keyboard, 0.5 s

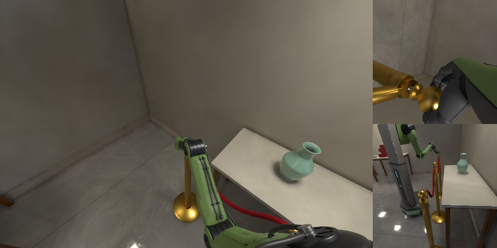R 8 587 498, 37 58 73, -93 27 25, 44, tips 15 16 124, 24 76 125, 6 74 125, -10 43 56. Base. Camera 1547, 0 67 74, 100 0 0

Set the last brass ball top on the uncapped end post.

> f7 x15
